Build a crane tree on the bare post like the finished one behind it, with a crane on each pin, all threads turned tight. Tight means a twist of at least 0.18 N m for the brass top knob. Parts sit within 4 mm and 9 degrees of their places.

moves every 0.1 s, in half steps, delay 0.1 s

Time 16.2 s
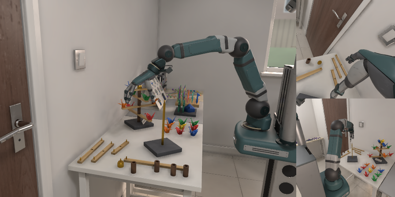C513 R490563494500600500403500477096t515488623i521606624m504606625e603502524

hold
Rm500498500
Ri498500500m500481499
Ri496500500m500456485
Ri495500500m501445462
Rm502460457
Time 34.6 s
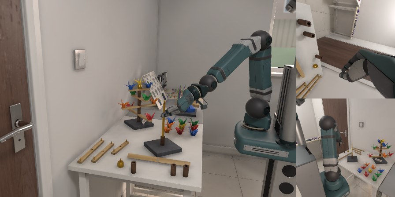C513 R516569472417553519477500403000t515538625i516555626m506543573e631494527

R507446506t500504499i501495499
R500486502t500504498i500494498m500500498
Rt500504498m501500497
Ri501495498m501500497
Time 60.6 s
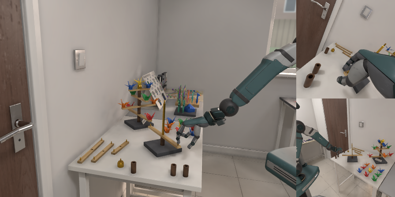C513 R538603471469594484412477542020t515523625i515571625m506544574e642498461

R521518453452530501500
R516524456461524499500
R508528465474516498500
R499528475484508498500
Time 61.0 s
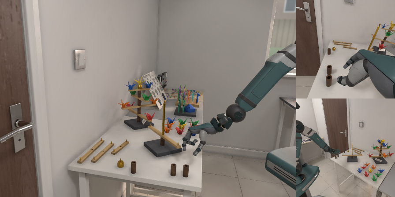C513 R543607461462584461424495565020t515523625i515571625m506544574e642498459

R497518485
hold
R500498498500500502500
R500498500
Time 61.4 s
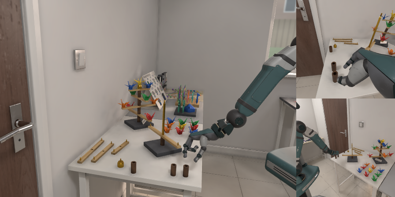C513 R543611457461581457426500567020t515523625i515571625m506544574e639499459

hold
R500502500
R497508495
R492516490500498500500
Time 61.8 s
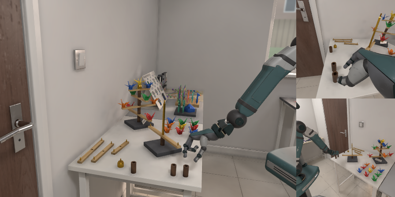C513 R543611457460581456426500567020t515523625i515571625m506544574e639499459

R489522487500496498500
R487526487500496500500
R487528485500496500500
R487528485
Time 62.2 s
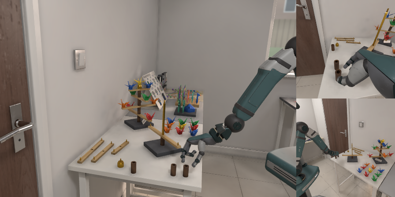C513 R540616454461581456425500566020t515523625i515571625m506544574e634502458

R489524485500496500500
R491520488
R495512493
hold
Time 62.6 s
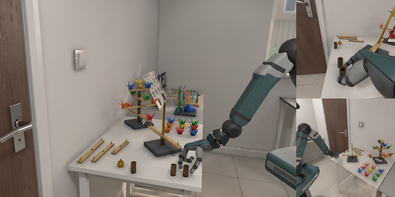C513 R538621451463581455423500564020t515523625i515571625m506544574e628505458

hold
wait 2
Rt500506500i500495500
hold
Rt500506500i500495500
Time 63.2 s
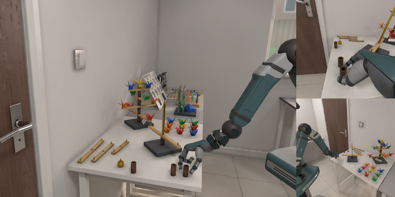C513 R538621451463581455423500564016t515526625i515568626m506544574e628505457

Rt500505500i500495500
Rt500505500i500495500
Rt499505500i500495500
Rt500502499i500497499
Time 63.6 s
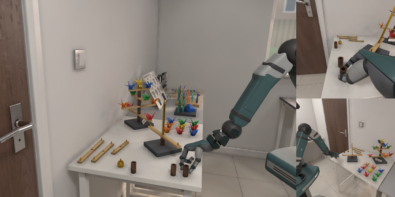C513 R538621451462581455423500564008t516531625i515564626m506544574e628505457

Rt500506498i501493498m500499499
Rt501509497i502490497m500500497
Ri501491497
R500488500t501510497i501490497m500500497
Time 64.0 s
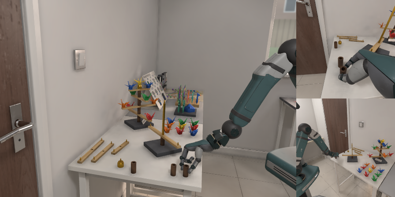C513 R538621451463581455423500564007t515532624i516562626m506544572e628505457

R500466502m500500497
R498442510500502500500m500500497
R493420523500504500500
R486408542500508500500m500500497
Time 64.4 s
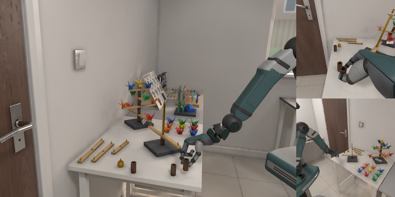C513 R537612453462581455424500565007t515532624i515562625m507544568e633502458

R480402559500512500500
R477404575500516500500
R473408582500516500500m500500497
R472412586500516500500
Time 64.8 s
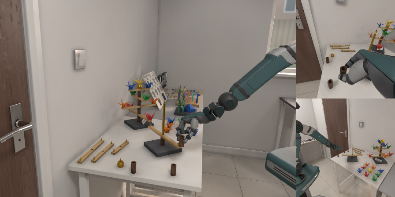C513 R533592466458581459430500572007t515532624i515562625m507544566e645497459

R472414588500516500500
R471412590500516500500
R473414592500516500500
R473416592500516500500
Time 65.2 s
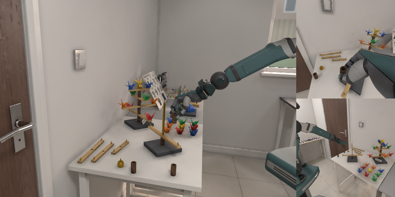C513 R527574484454581464439501579007t515532624i515562625m507544563e649496462

R473418592502514500500
R473426590502514500500
R475440584500512500500
R481464565500510502500
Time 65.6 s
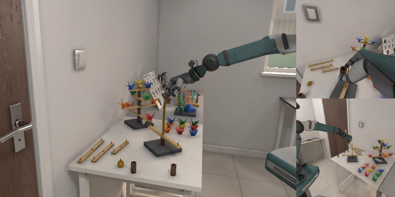C513 R521559500451581468446501584007t515532624i515562625m507544563e646497465

R489492541502506502500
R496506519
hold
R501502504
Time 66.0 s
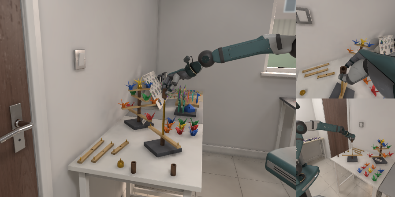C513 R518555510449581471450500587007t515532624i515562625m507544563e642499468

hold
hold
R500506500
R500512500
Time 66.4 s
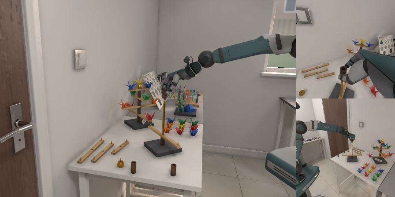C513 R518556510449581471451500587007t515532624i515562625m507544563e642499468

R500518500502500500500
R500518500
R502518500
R500518500
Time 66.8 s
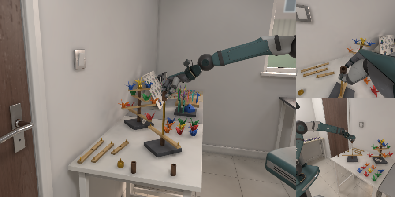C513 R518559510449581471450499587007t515532624i515562625m507544563e642499469

R500520500
R500522500500500500500
R500524500
R500526500
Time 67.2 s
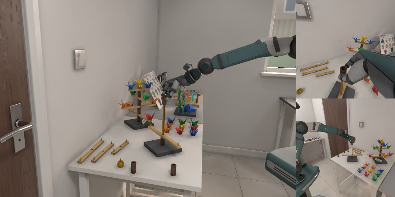C513 R518564510449581471450499587007t516532624i515562625m507544563e641500469

R500538500
R500552500
R500564500
R500574500
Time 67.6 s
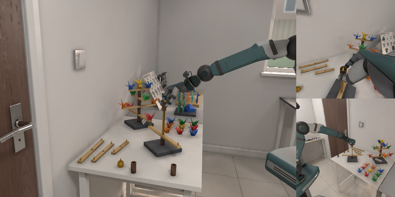C513 R518573510449581471450499587007t515532624i515562625m507544563e639501470

R500578500
R500578502
R502576502
R502570502
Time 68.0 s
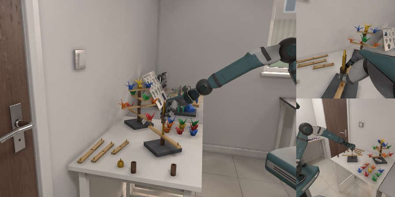C513 R518589510449581471450499587007t515531624i515562625m507544563e633504472

R500558500
R500544500
R500532500
R500522500
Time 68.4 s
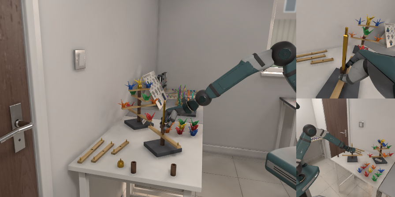C513 R518600510449581471450499587007t515531624i515562625m507544563e628507474

R500512500
hold
hold
hold
hold
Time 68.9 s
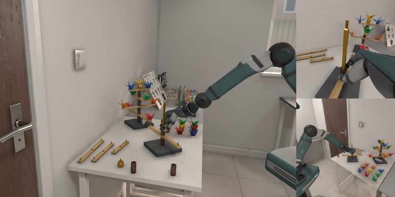C513 R518602510449581471450499587007t515532624i515562625m507544563e627508475

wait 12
Rt501506499i501495499
Rt500501500i500499500
Rt500498500i500502500
R500500500t500496500i500504500
Rt500495500i500505500m500500502
Rm500499505
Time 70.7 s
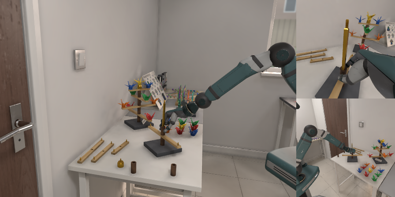C513 R518602510449581471450499587011t516528624i515565625m507544563e627508475

Rm500500506
Rm500500506
Rm500500502
Rm500500502
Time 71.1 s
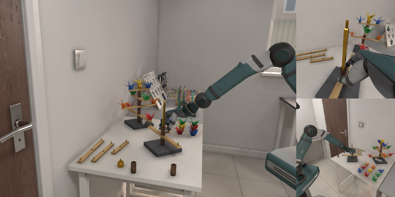C513 R518602510449581471450499587016t515525625i515568626m507544570e627508475

Rm499500502
R502500500m499499503
R503496503m500500502
R511484507500502500500m500500502
R518470510
R526458512500504500500
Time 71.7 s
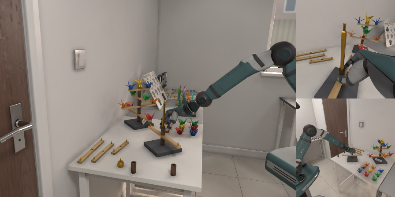C513 R520600511448581472451499587016t515525625i515568626m506543574e628507475

R531454509500504500500
R538464503500504500500
R541480493
R542496485
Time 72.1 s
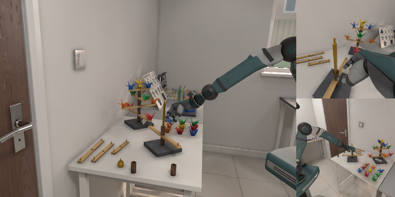C513 R527592512447581473453499588015t515525625i515568626m506543574e636503472

R541508481
R541512481
R539512480
R542512479
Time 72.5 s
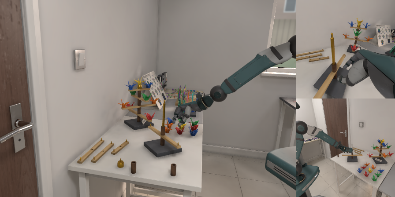C513 R535593508447581473453499588015t515525625i515568626m506543574e642499470

R542512479
R541510481
R537508482
R532506487
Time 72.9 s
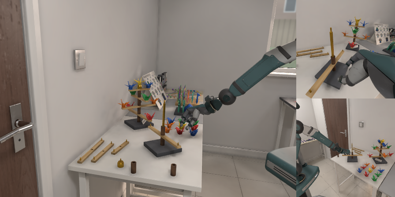C513 R544596504447581473453499588015t515525625i515568626m506543574e647497467

R523504491
hold
R502500498
hold
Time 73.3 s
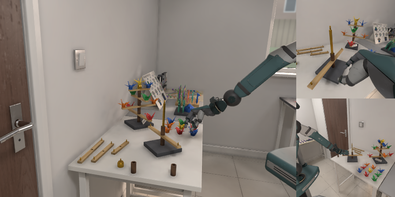C513 R548596503447581473453499588015t515525625i515568626m506543574e650496466

hold
B499500502
B496500511
B492500525
R499498496 B487500541
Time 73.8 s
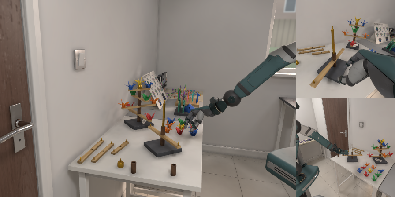C513 R547596499448581472452499587015t515525625i515568626m506543574e650496465

B482499554
R500500498500500500500 B478499564
R500500498 B476499570
B475498574
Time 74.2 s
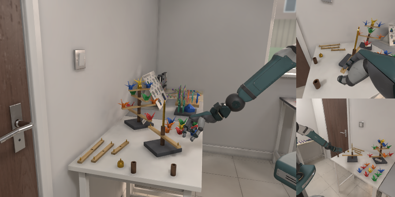C513 R542596470453581464438499578015t515525625i515568626m506543574e649496454

B475498576
B476498572
B478499564
B481499556
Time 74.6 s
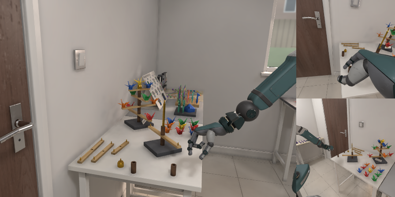C513 R543596430462581455422499563015t515525625i515568626m506543574e651496439

B485499545
B490499532
R500500502 B495500516
B502500507
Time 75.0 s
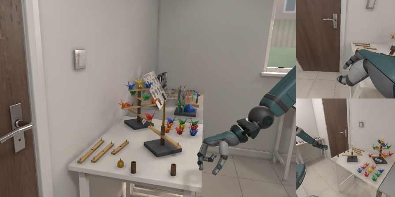C513 R547596409468581451416499553015t515525625i515568626m506543574e654496429

R500500502 B514500509
R500500502 B528500519
B541501529
B551501536
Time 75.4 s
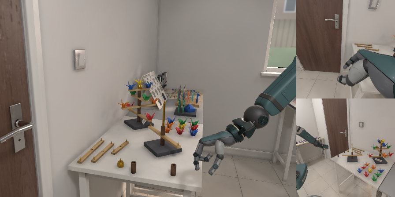C513 R542596410469581450414499551015t515525625i515568626m506543574e650496432

R500500498 B559502541
B563502543
B564502544
B561502541
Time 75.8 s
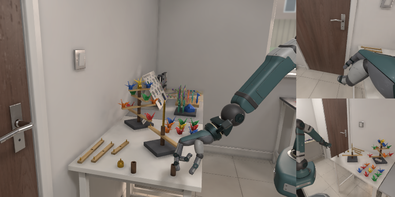C513 R526596409476581446408499540015t515525625i515568626m506543574e631496443

B556502538
B547502531
B535501523
B521501514
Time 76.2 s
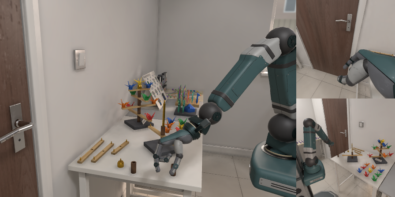C513 R511596407482581444405499530015t515525625i515568626m506543574e612496452

R502498500
hold
hold
hold
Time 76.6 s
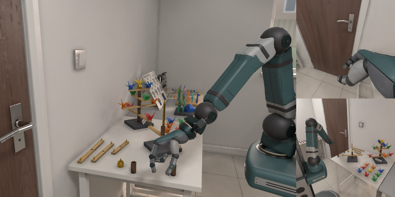C513 R509596407482581444404499529015t515525625i515568626m506543574e607496454

hold
R500500500
hold
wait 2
R491496510502500500500
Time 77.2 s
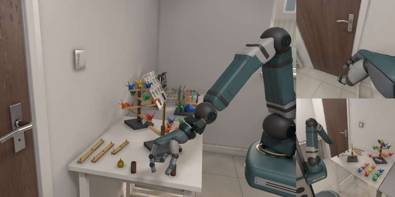C513 R509596407482581444404499529015t515525625i515568626m506543574e607496454

R481492522504502499500
R461494546510504500500
R443500569515506499500
R429504584519506498500
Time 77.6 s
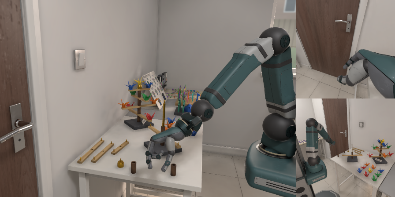C513 R505595412482583447405498530015t515525625i515568626m506543574e606496455

R423508593519506498500
R420510599519504498500
R420512601519504496500
R420512599519502496500
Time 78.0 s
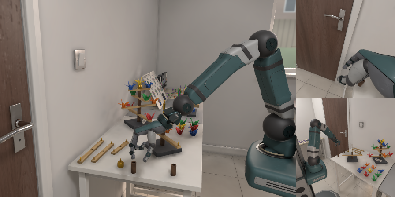C513 R489597430481589459406496533016t515525625i515568626m506543574e596499457

R420512599519502496500
R420512601519500496500
R420512601518498494500
R420512599518498494500
